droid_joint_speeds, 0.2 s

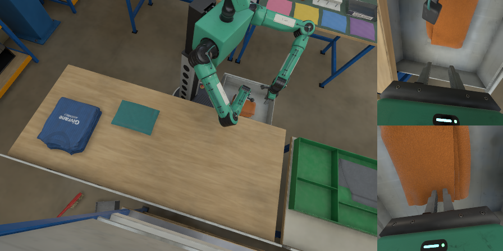R joints 59 16 -112 102 51 -71 77, 363 3 704, 0 0 -100, 39 -92 0, 13. L joints 88 28 -119 103 79 -55 -80, 534 90 848, 5 -10 -99, -36 93 -11, 41. Torso joints 697. Base. Camera 458 -928 2123, -18 33 -93, 77 63 8

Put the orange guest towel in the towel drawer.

[-0.01, -0.04, -0.08, -0.07, -0.02, 0.08, 0.03, 0.88, 0.00, 0.00, 0.00, 0.00, 0.00, 0.00, 0.00, 0.62, -0.003, 0.000, 0.000, 0.00]
